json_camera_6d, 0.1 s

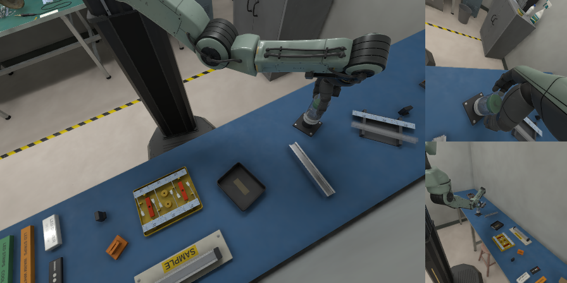R 368 -134 661, 11 63 77, 29 -76 58, 62, tips 20 15 148, 31 96 150, 8 96 149, -14 49 80. Camera 689, -9 -47 -88
{"arm": {"position": [0.368, -0.134, 0.661], "rotation": [-0.950, -0.162, 0.268, 0.293, -0.763, 0.576], "gripper": 0.062, "thumb": [0.020, 0.015, 0.148], "index": [0.031, 0.096, 0.150], "middle": [0.008, 0.096, 0.149], "ring": [-0.014, 0.049, 0.080]}}

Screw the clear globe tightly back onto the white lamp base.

{"arm": {"position": [0.368, -0.134, 0.661], "rotation": [-0.986, 0.097, 0.132, 0.006, -0.786, 0.619], "gripper": 0.062, "thumb": [0.020, 0.015, 0.148], "index": [0.031, 0.096, 0.150], "middle": [0.008, 0.096, 0.149], "ring": [-0.014, 0.049, 0.079]}}
